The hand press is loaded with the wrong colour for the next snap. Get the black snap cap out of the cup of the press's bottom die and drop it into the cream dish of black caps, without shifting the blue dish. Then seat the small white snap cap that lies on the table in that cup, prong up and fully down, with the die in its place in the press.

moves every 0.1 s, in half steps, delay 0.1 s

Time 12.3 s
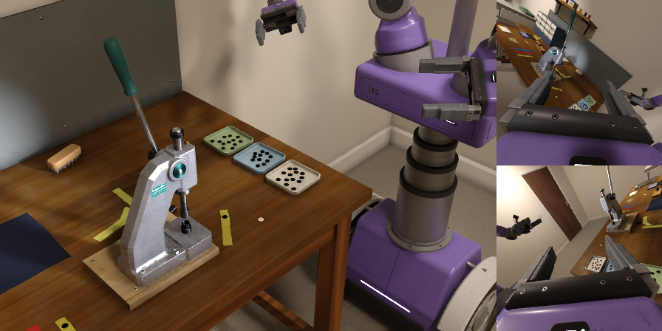C535 R520656603494507400406533508094e550581662 L578635494401507515511463592094e661576529

hold
R500502498
R501510494502498498500
R500522488507494497500
R499536480513488496500
R500550472517484492500e476518499
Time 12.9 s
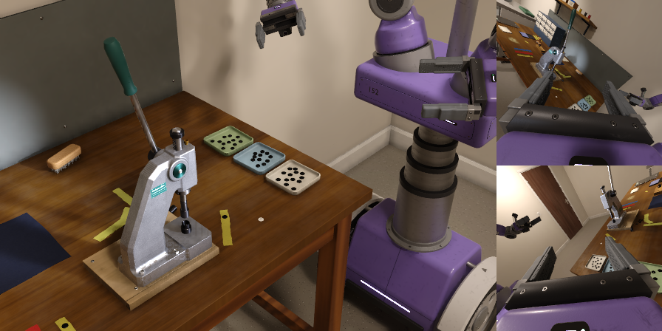C535 R520659601497510401406534506094e547583662 L578635494401507515511463592094e661576529

R501564466521484493500e470524500
R500574460525482496500e462530495
R495582453529480496500e457534490
R489588448532482501500e455540487
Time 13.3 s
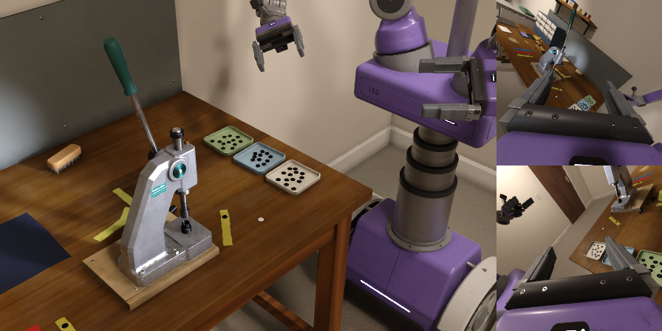C535 R520674593512527404408538499094e538590661 L578635494401507515511463592094e661576529

R484590441534484505500e454544483
R475588434533486509500e453550479
R467584424530492515500e453554473
R456576415526498518500e454556469
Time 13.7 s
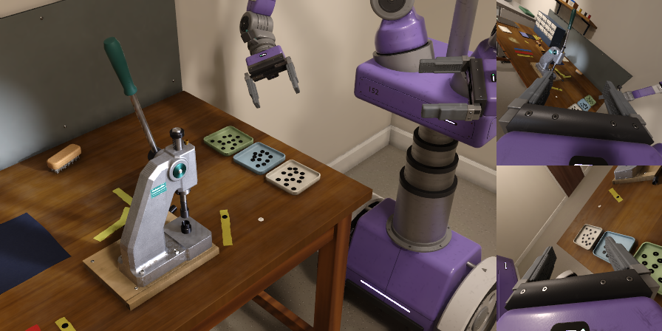C535 R516693579521549416406534497094e528602656 L578635494401507515511463592094e661576529

R447562405523504522500e457560465
R440548398519510525500e461560464
R433532393512518526500e465562461
R429516391506524525500e470564459
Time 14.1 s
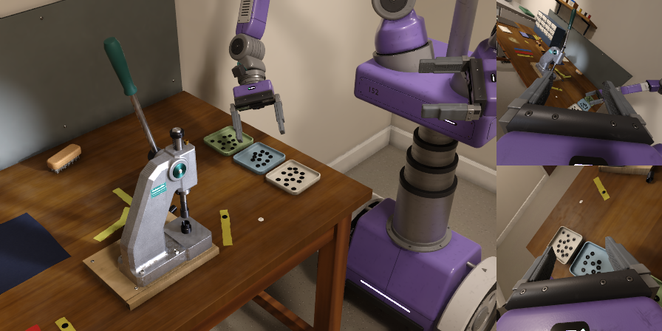C535 R504706557508564424402518505094e519615647 L578635494401507515511463592094e661576529

R429502393501528522500
R430488401495532521500
R434480412493536519500e483564465
R438474424490536515500e489554466
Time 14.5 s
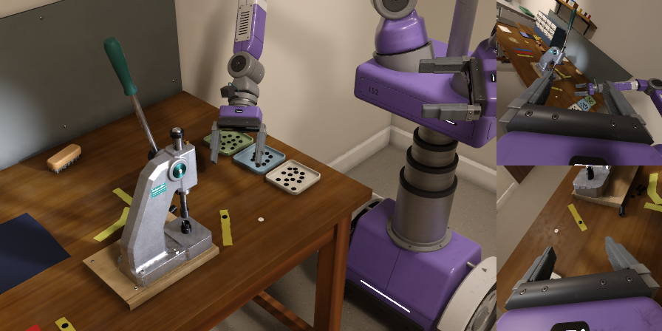C535 R489706535481563425404503526094e514628638 L578635494401507515511463592094e661576529

R444470437488534512500
R451472450489534508500
R457474463489530506500
R467480475491526505500
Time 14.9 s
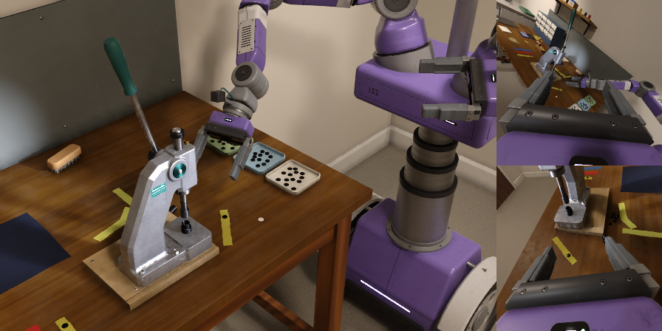C535 R477700521458555428413499550094e513638631 L578635494401507515511463592094e661576529

R476486484493520503500
R483490489494514501500
R491492495496508501500
hold
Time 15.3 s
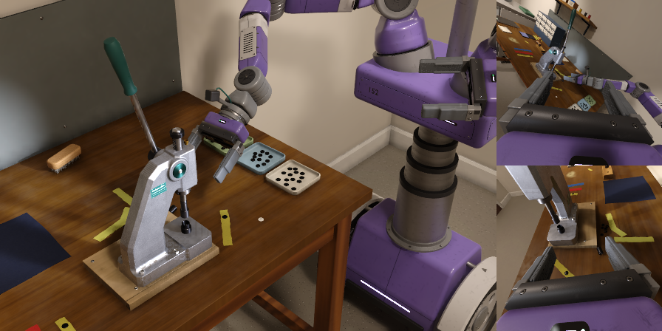C535 R472697518447550432421500561094e513641628 L578635494401507515511463592094e661576529

hold
hold
R500506484500500500460
R503512466500500500460
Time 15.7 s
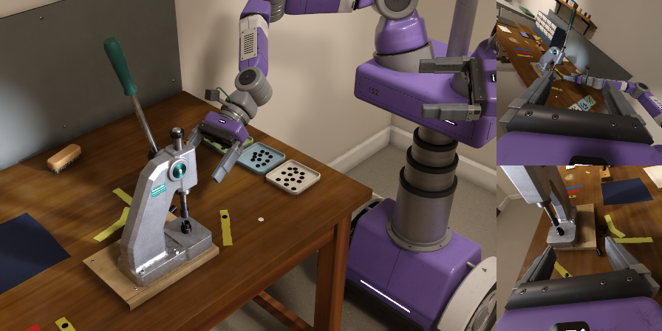C535 R472697517446550432421500562094e513642626 L578635494401507515511463592094e661576529

R504520442500500500460
R505526424
R504528418500500500460
R497526421500500500465
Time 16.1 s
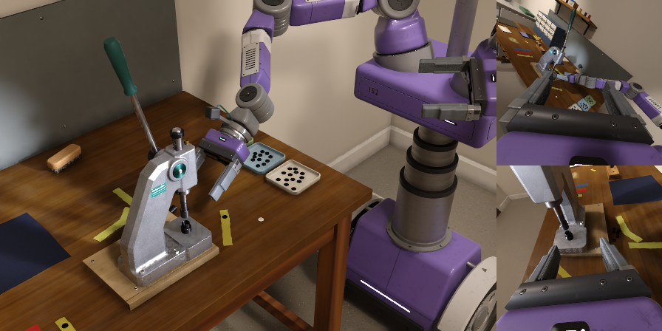C535 R473702502447550432421500562061e516648611 L578635494401507515511463592094e661576529

R485524435
R477522448
R475518462
R480512473
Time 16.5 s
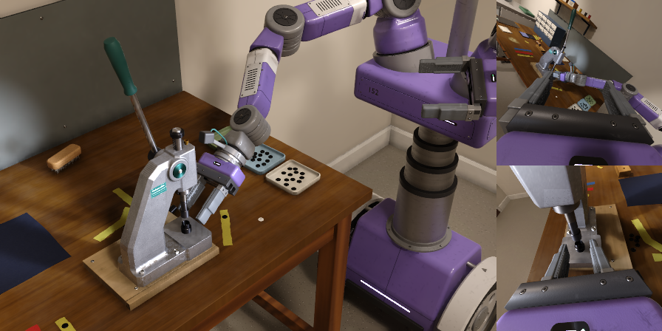C535 R469707490447550432421500562041e523652596 L578635494401507515511463592094e661576529

R488506486
hold
hold
hold
R498502498500500500491
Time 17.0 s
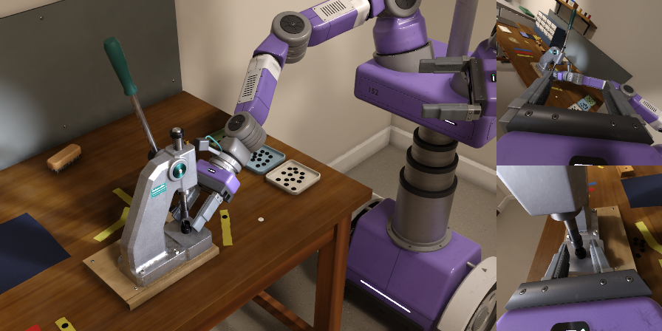C535 R467708488447550432421500562041e525653593 L578635494401507515511463592094e661576529

R495506495
R495510495
R495508495
hold
